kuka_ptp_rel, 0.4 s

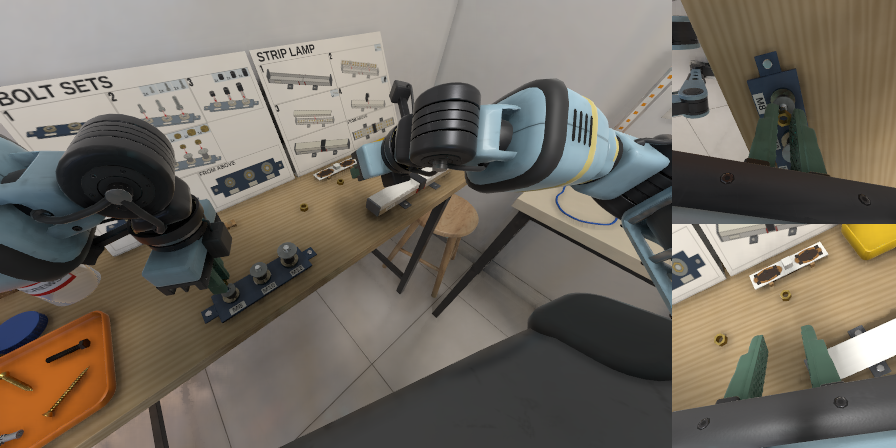R joints 117 54 -72 128 -128 83 67, 566 -213 917, 71 6 -70, 8 -100 -1, 33. L joints 125 29 -81 113 -86 98 165, 447 88 858, -1 0 -100, 99 -16 -1, 13. Torso joints 281. Base. Head -20 48. Camera 226 -27 1180, 63 -23 -74, -34 -94 0

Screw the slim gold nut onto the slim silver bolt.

L: PTP_REL {A1 -0.55, A2 0.20, A3 -0.33, A4 0.36, A5 -0.69, A6 -0.42, A7 -0.06}
L: GRIP(9.5)
